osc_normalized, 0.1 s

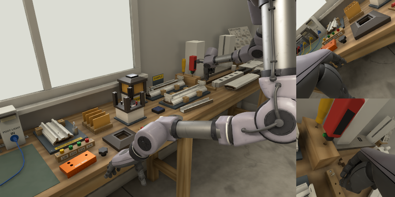R 411 -645 817, 0 -3 -100, 33 -94 3, 1, tips 15 38 124, 21 55 125, 5 53 125, -12 41 61, -27 39 55. L 357 356 745, 0 0 -100, -100 0 0, 96, tips 15 12 123, 26 -105 124, 5 -106 125, -16 -106 122, -40 -102 103. Base. Camera -19 795 1264, 50 -78 -37, -85 -53 -4

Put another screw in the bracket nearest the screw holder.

[0.002, 0.031, 0.096, 0.007, 0.023, 0.158, 1.00, 0.000, 0.000, 0.000, 0.000, 0.000, 0.000, 0.000, 0.000, 0.000, 0.000, 0.000, 0.000, 0.000, 0.000, 0.000, 0.000, 0.000, 0.000, 0.000, 0.000, 0.000, -1.00, 0.000, 0.000, 0.000, 0.000, 0.000, 0.000, 0.000, 0.000, 0.000, 0.000, 0.000, 0.000, 0.000, 0.000, 0.000, 0.000, 0.000, 0.000]
